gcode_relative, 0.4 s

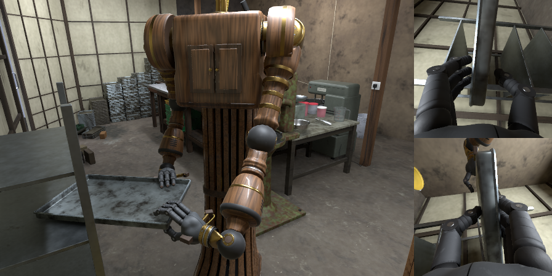R 240 -176 905, 89 43 16, -15 -6 99, 0, tips 0 -9 144, 23 11 145, 0 7 145, -23 6 145. L 448 -96 919, -25 -97 2, -1 -2 -100, 41, tips 0 31 145, 23 -28 146, 0 -28 146, -23 -28 146. Camera 1093 246 1426, -91 -27 -33, -28 96 -3

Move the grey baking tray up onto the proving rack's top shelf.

T2 G91 G1 X-1.2 Y-4.7 Z-4.5 A0.0 B0.0 C0.0 S28.3
T2 M100 (thumb) 0.0 -4.4 0.0
T2 M100 (index) 0.0 3.9 0.0
T2 M100 (middle) 0.0 3.9 0.0
T2 M100 (ring) 0.0 3.9 0.0
